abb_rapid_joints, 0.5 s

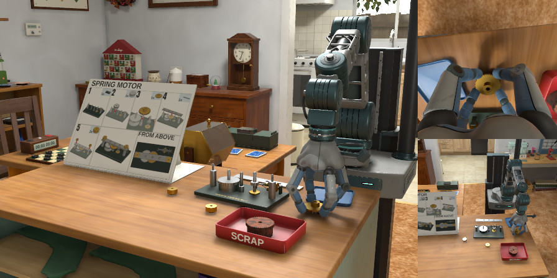R joints -17 14 14 108 0 57 52, 579 69 21, 0 0 -100, 66 -75 0, 48, tips 0 -27 156, 29 0 157, 0 40 157, -38 0 157. Torso joints 511. Base. Camera 1602 384 423, -84 -50 -23, -51 86 -1
MoveAbsJ [-17.1,13.8,14.5,108.5,0.2,57.0,52.0], vmax, fine, tool0;
g_MoveTo 47.8;
Set_thumb [0.0,-27.2,156.3];
Set_index [28.5,0.0,156.6];
Set_middle [0.0,39.6,157.0];
Set_ring [-38.2,0.0,157.0];
Set_torso [511.3];
Set_base [0.0,0.0,0.0];

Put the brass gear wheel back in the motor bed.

MoveAbsJ [-14.5,13.9,8.8,101.9,0.2,69.2,49.2], vmax, fine, tool0;
g_MoveTo 32.8;
Set_thumb [0.0,-17.4,152.7];
Set_index [12.4,0.0,150.2];
Set_middle [0.0,21.5,151.3];
Set_ring [-20.3,0.0,151.4];
